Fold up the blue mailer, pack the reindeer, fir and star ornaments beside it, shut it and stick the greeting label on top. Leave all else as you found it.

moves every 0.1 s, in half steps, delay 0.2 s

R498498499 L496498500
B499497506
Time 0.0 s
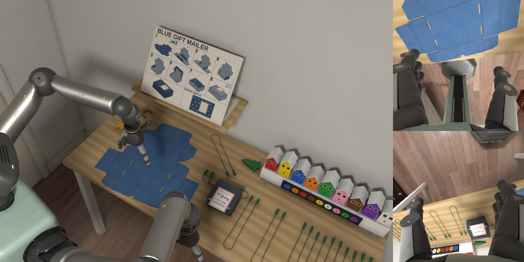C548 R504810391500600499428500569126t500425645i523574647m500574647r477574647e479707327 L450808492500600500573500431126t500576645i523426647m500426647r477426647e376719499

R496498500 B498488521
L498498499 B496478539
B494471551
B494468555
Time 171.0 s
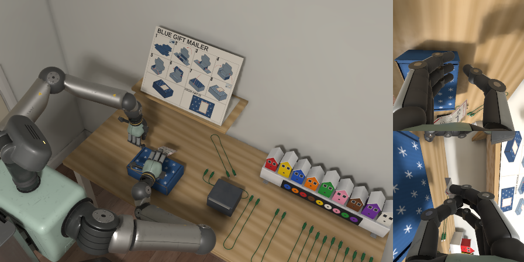C548 R473828504526522594511403520000t500499643i523495642m500510647r477494642e515797393 L449837533506599511549488586015t500517645i523484646m500484647r477484647e377731514

R481536469479500512500 L591500447
R484534477477500511500m500475486e515470492 L591504447
R483528483476498513500 L578512450501502498500
R488520488482500511500 L551520462e547540465
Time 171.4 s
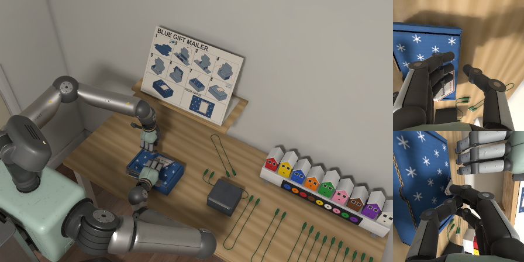C548 R469837497523538590519408534000t500499643i523494642m500510647r477494642e515797390 L466837523506599510549488586015t500517645i523484646m500484647r477484647e390735507

R494508493 L517530477501500498500e523540489
L498532490e506528501
L493528497
L496520498
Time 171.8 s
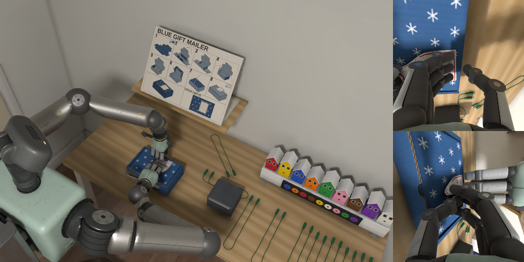C548 R468841495521548585525413543000t500499643i523494642m500510647r477494642e518792388 L476843516506599510550488586015t500517645i523484646m500484647r477484647e400742499

hold
L497512501i500499501r500498501
Lm500498501
R496498498
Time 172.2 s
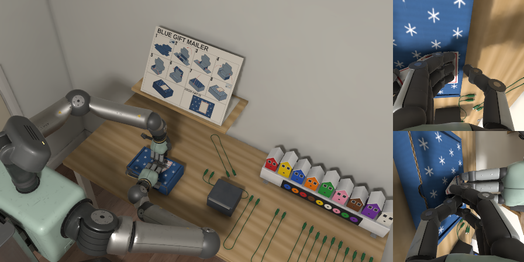C548 R468841495521548585525413543000t500498644i523494642m500510647r477494642e518791388 L475845516507599510550488586014t500517645i523485645m500485646r477486646e401744499

Rt500505498m500487494 Li500498502m500497502r500497502
R496498498498500499500t500501500m500499500
Rt500499500i500501500m500501500r500501500 Lr500496502
Rt500499500 Li500497502
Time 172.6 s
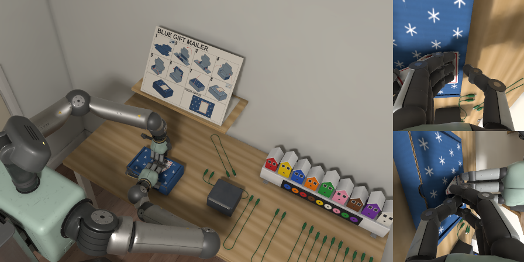C548 R468841494521548585525413543000t500498644i523494642m500510647r477494642e518791388 L475845516506599510549488586014t500517645i523485646m500485646r477486646e401744499

Rt500499499i500502500m500500499r500502500 Lm500496502
Rt500498499i500502500m500501499r500502500 Li500497502r500495502
Rt500494500i500506501m500505499r500506501
Rt500488500i500513503m500507499r500514503 Li500496502m500496502
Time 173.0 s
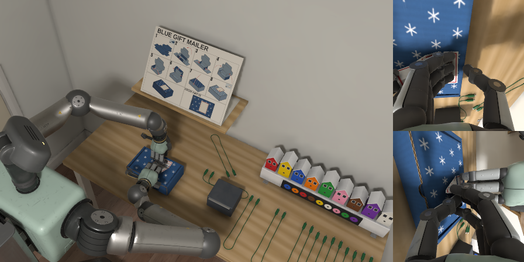C548 R468841494521549585525413544000t500496644i523496642m500512647r477495642e518791388 L475845516506599510549488586014t500517645i523485646m500485646r477485646e401744499

Rt500483501i500517504m500508500r500517504 Lm500495502
Rt500483500i500515503m500505500r500515503 Lr500495502
Rt500486500i500510502m500501500r500510502
Rt500491500m500499500 Li500496502r500494502
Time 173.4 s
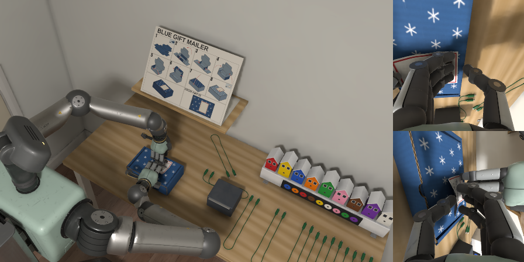C548 R468841494521549585525413544016t500485644i523509645m500519647r477508645e518791388 L475845516506599510549488586014t500517645i523485646m500485646r477485646e401744499

Rt500495501m500498500r500503501 Lm500495502
Rt500498501m500497500
Rt500501502 Lm500495502
Rt500503501
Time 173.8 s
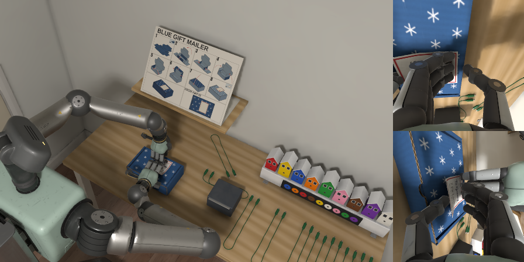C548 R468841494521549585525413544026t500474644i523516646m500518647r477516646e518791388 L475845516506599510549488586015t500517645i523485646m500485646r477485646e401744499

Rt500504501
Rt500505500 Li500496502m500495502r500494502
R496500498t500505500
R492500490t500505499
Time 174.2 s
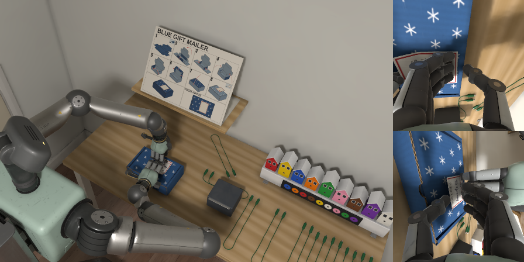C548 R468841494521549585525413544022t500477646i523516646m500517647r477516646e518791388 L475845516506599510549488586015t500517645i523484646m500484646r477484646e401744499

R487498481 Li500495502
R482494472t500506498 Lm500495502
R477490463t500507498
R474488457 Li500499502r500499501
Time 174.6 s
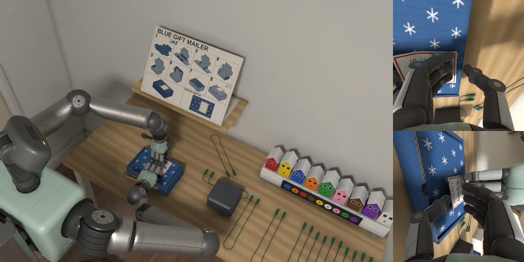C548 R467841492521549585525413543021t500477647i523516646m500516647r477516646e517793388 L475844516506599510550489586017t500517645i523482647m500482647r477481647e401744499

R481494465t500501499e488524501 Lm500499501
R490500484t500499500 Lr500499500
Li500499501m500499501r500499501
Lr500500501
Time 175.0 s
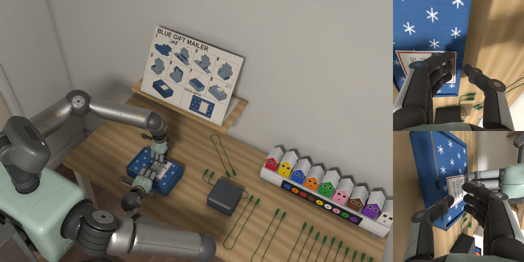C548 R462839484520549585525413544015t500483644i523516646m500516647r477516646e515798387 L475844515506599510549488586017t500517645i523483647m500482647r477482647e401744499

Lm500499501
Li500499501r500501500
Lm500500501
Li500499501
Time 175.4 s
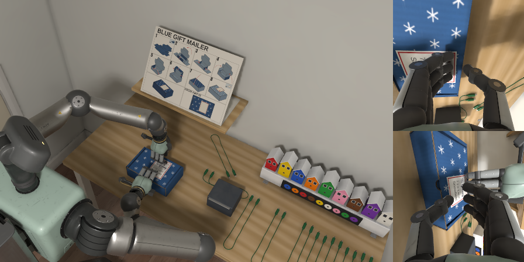C548 R462839485521548585524413543016t500482645i523516646m500516647r477516646e514799388 L475844515506599510550489586017t500517645i523483647m500483647r477482647e401744499

R499500502 Lr500501501
Lr500502500
R497500501
Li500499500
Rt500499500i500502500m500501500r500501500 Lm500501500r500502500
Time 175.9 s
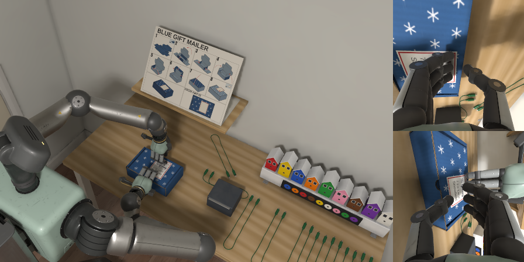C548 R463839485521548585524413543016t500482645i523516646m500516647r477516646e515799388 L475844515506599510550489586016t500517645i523484647m500483647r477483647e401744499

R502496501498492499500t500498500i500503500m500502500r500503500
R509494500495484496500e540412461
R515494496492480494500t500498500
R516496494490478493500 Li500500501
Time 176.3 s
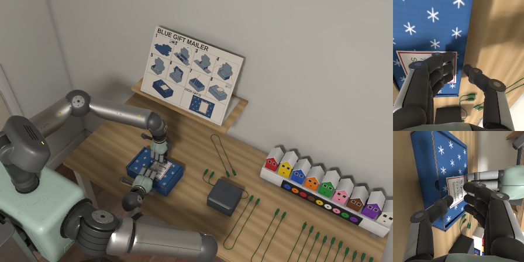C548 R463839485518549585522413545018t500481645i523518646m500517647r477517646e516796386 L475845515506599509550489586016t500517645i523484646m500483647r477484647e401744499

R517498492488474492500
R524496491485468491500
R533494491481460489500
R539494492477454487500
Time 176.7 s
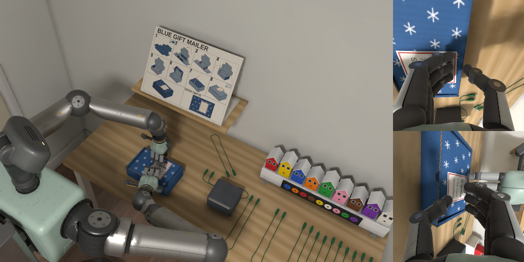C548 R467838484506555584509416554020t500480645i523519646m500518647r477519646e522778377 L475845515506599509550489586016t500517645i523484646m500484646r477485647e401744499

R541496493474450486500 Lm500501501
R541500497473448483500
R540506505474448484500 Lr500499500
R534510512475448486500e506468549 Le502510501
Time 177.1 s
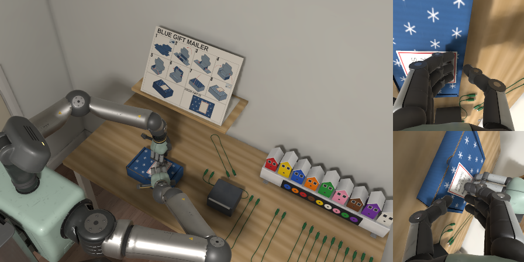C548 R475837481485568572481427565021t500480645i523519646m500518647r477519646e523765368 L475845515506599510550489586016t500517645i523484646m500484646r477485647e401744499

R530514516477452487500
R525516518478456485500
R522518519478456485500
R523518522480456486500
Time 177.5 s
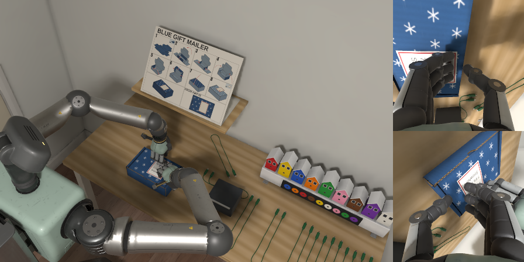C548 R482839483471580553453440565021t500480645i523519646m500518647r477519646e524758377 L475845515506599510550489586016t500517645i523484646m500484647r477485646e401744499

R522520519481458489500
R518520517483464490500
R510524511488478492500e488486559
R505526504495490496500
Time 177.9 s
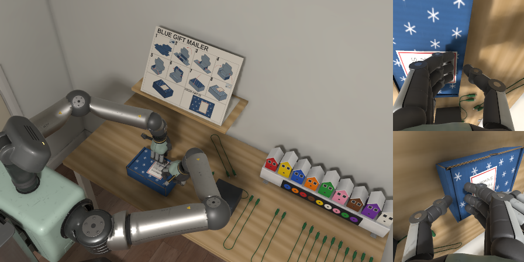C548 R487843486465589529428454553021t500480645i523519646m500518647r477519646e523754395 L475845515506599510550489586016t500517645i523484646m500484647r477484646e401744499

R502526501
R498524499 L494512499i500500502
R498522499 L486512483503502499500
R498522499496502498500r500499501 L477510465501504498500
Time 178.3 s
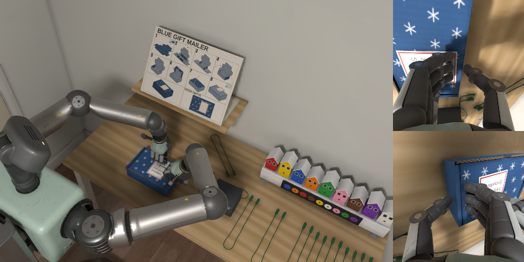C548 R489848487465591522422458546021t500480645i523519646m500519646r477519646e521753403 L475845515506599510549488586015t500517645i523485646m500485646r477484646e401744499

Rm500499501 L467506452500504500500i500495502
R497520501i500499501r500498502 L464506448i500492502m500495502r500496502
L465506446500502500500i500492502m500494502
L468506445i500491502m500494502r500496502
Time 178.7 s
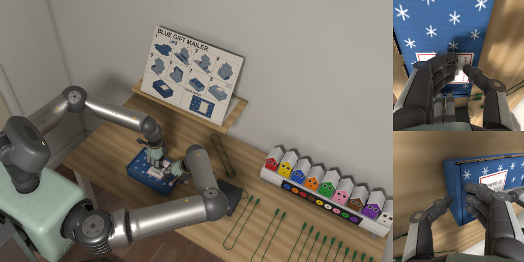C548 R489848487464591523422458546022t500480645i523519646m500519646r477520646e521754402 L471845509507599511551487585011t500517645i523489646m500488646r477486646e398742502

Rm500499501 L479506451i500492502m500494502
L494506462m500494501
L517506483i500493501m500494501
L532506506r500497501
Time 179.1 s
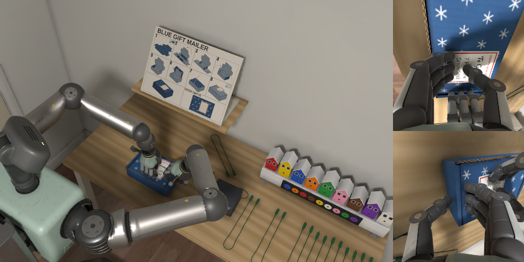C548 R489848487464591523422458546021t500480645i523518646m500518646r477519646e521754402 L466845497507599511552487585014t500517645i523484647m500485647r477484647e395740504

Rr500499502 L537504530
Rm500500502 L535506549i500498501
L533506557i500501501
Rm500500501 L530506558i500503501m500501500
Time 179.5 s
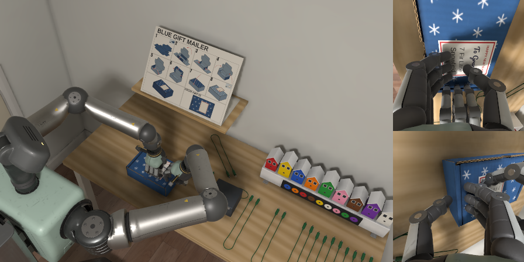C548 R489848487464591523422458546021t500480645i523518647m500519646r477519646e521754402 L472845499506599511552488585019t500517645i523478647m500480647r477482647e399742500

L532506559i500504500m500502499r500501499
L524506557i500505499m500503499
L498508547i500505499m500503499e495518511
Rr500498501 L475508535i500505500r500501500
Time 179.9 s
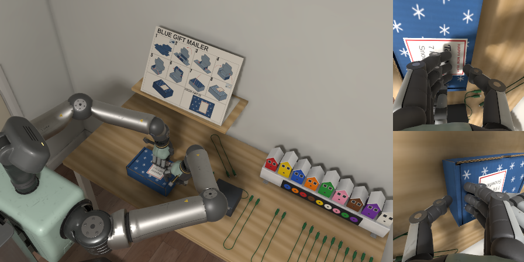C548 R489848487464591523422458546021t500480645i523518647m500518647r477519647e521754402 L479844510506599510552488585018t500517645i523480647m500481647r477482647e404745496

L476506522r500501500
Lm500501501
Ri500500499 Lm500500501
Lr500499501
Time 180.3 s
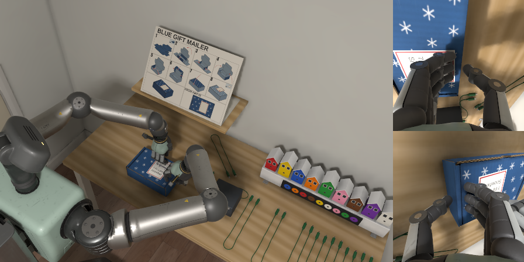C548 R489848487464591523422458546020t500480645i523518647m500518647r477519647e521754402 L476845515507599510552488585015t500517645i523486646m500484646r477485646e401746499

R498514499t500498500i500503499m500503500r500501501 L496496505t500503500i500495501m500497501r500496501
R498492499495500497500t500494500i500506500m500507500r500505501 L487470505498496499500t500507500i500491501m500492501r500492501
R503466493496492494500t500491500i500509501m500512500r500510501 L469446505495490497500t500510500i500488500m500489500r500489500
R517444477503474488500t500489500i500511501m500512500r500513500 L429446507489476495500t500511501i500488500m500489500r500489500
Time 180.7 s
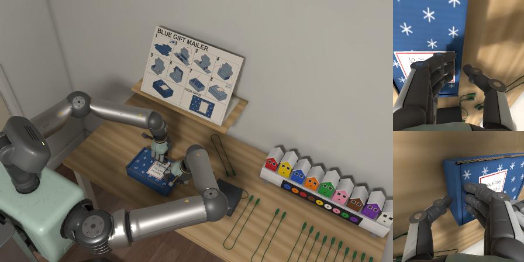C548 R489848487464591522422458546023t500479645i523519646m500520647r477520647e521753402 L476844516506599510551488585017t500518645i523484647m500483647r477483647e401746500

R530436459508458484500t500488500i500512500m500511500r500512499 L393456508484464492500t500512500i500488499m500489499r500489499
R536444451509450480500t500488500i500512500m500510500r500511499 L379466508482460492500t500512500i500489500m500489500r500489500
R542448451510448478500t500487500i500512500m500510500r500511499e496454471 L379470510479458493500t500513500i500489500m500488500r500489500
R543452454509448480500t500487500i500512500m500511500r500512500 L382474511479458493500t500513500i500488500m500488500r500488500e366500555
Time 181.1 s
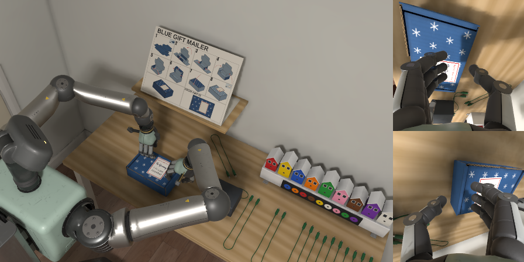C548 R495837482468593518410464525047t500468645i523532647m500533647r477532647e521747398 L459833518509599503533494594042t500530645i523470647m500471647r477470647e385739512

R543454454508450482500t500487500i500512500m500512500r500512500 L382474511479458493500t500513500i500488500m500488500r500488500e361502543
R535458459508456484500t500487500i500512500m500512500r500512500 L382472511479458493500t500513500i500488500m500488500r500488500e358508531
R525468470506466487500t500487500i500512500m500512500r500512500 L388472510481460493500t500513500i500488500m500488500r500488500
R512484484502482492500t500487500i500512500m500512500r500512500 L404476508483466494500t500513500i500488500m500488500r500488500
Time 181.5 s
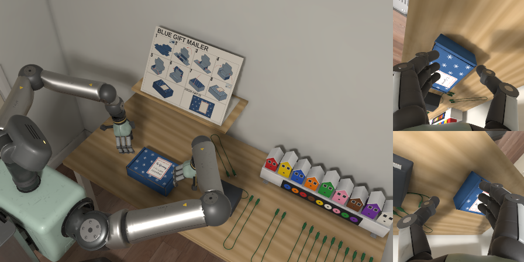C548 R504826471475596514404477487074t500454645i523546647m500546647r477546647e521738389 L434827521517598493501507600070t500544645i523457647m500457647r477457647e353738525

Rt500486500i500512500m500512500r500512500 L429484507486476496500t500513500i500488500m500488500r500488500
Rt500488500i500512499m500512499r500511499 L463494505492488498500t500513500i500488500m500488500r500488500
R500500500500500500500t500489500i500511499m500511499r500511499 L491498500497496501500t500512499i500488499m500489499r500489499
Rt500490500i500511500m500508500r500511500 Lt500513499i500489499m500490499r500490499
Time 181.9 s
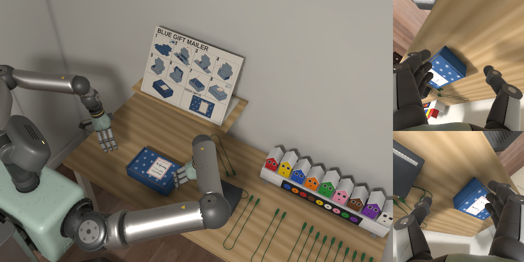C548 R507823468478597513405482475103t500439645i523560647m500560647r477560647e521736386 L416823523523596487479518596099t500558646i523442647m500442647r477442647e327741527

Rt500490499i500509500m500507500r500509500 Lt500510500i500493500m500493500r500490500
Rm500506500 Lt500506501i500494500m500494501r500492500
Rt500496500i500501500 Li500495500m500495500
R496498498 Lt500503500i500497500
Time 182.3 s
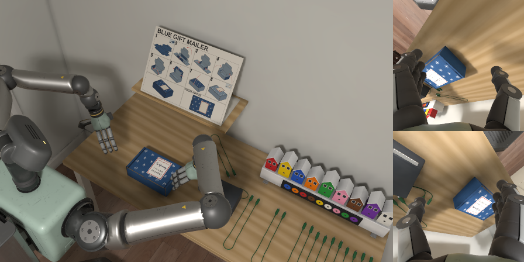C548 R507823468478597513405482475124t500428645i523573647m500571647r477573647e520736386 L416823523523596487478518596122t500571645i523431647m500431646r477430646e326741527

R497498497
hold
hold
R498498499
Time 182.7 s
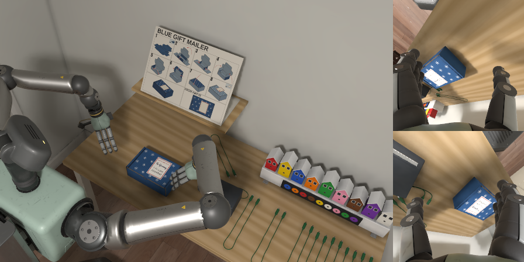C548 R507823468478597513405482475126t500424645i523574647m500575647r477574647e521736386 L416823523523597487478518596126t500575645i523426647m500427647r477426646e326741527

hold
hold
hold
hold
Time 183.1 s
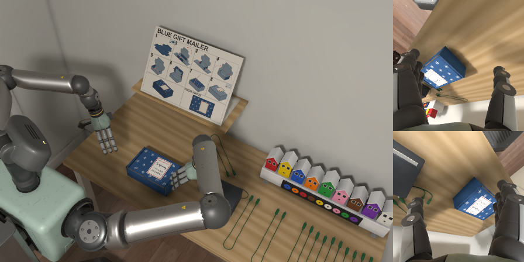C548 R507823468478597513405482475126t500424645i523574647m500575647r477574647e521736386 L416823523523597487478518596126t500576645i523426647m500427647r477426646e326741527

hold
hold
hold
hold
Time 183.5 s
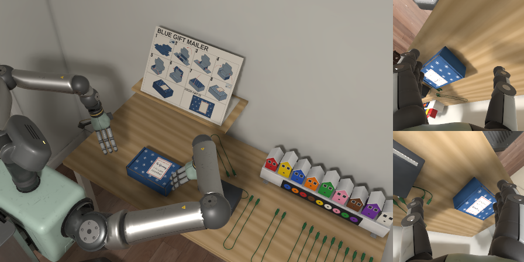C548 R507823468478597513405482475126t500424645i523574647m500575647r477574647e521736386 L416823523523597487478518596126t500576645i523426647m500427647r477426646e326741527

done
